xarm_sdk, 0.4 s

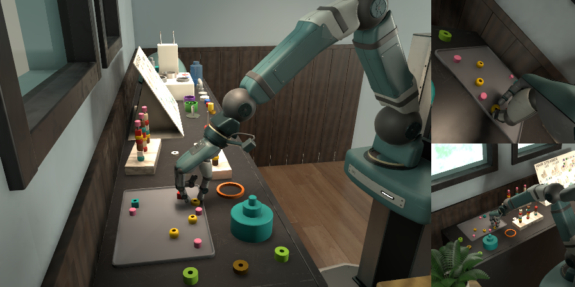R 636 10 26, 0 0 -100, 100 -1 0, 6, tips 15 31 125, 16 62 126, 6 44 74. Base. Camera 802 690 454, -28 -88 -39, -95 31 0
arm.set_servo_cartesian([636.0, 9.7, 25.7, -180.0, 0.0, 89.5])
arm.set_gripper_position(56)
arm.move_thumb(15.2, 31.5, 124.7)
arm.move_index(15.8, 62.0, 125.7)
arm.move_middle(6.2, 43.5, 74.5)
base.move(0.0, 0.0, 0.0)

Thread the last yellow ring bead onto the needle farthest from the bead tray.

arm.set_servo_cartesian([647.8, 9.0, 25.9, -180.0, 0.1, 89.4])
arm.set_gripper_position(59)
arm.move_thumb(15.5, 30.8, 125.0)
arm.move_index(15.7, 62.2, 125.7)
arm.move_middle(6.2, 43.5, 74.6)
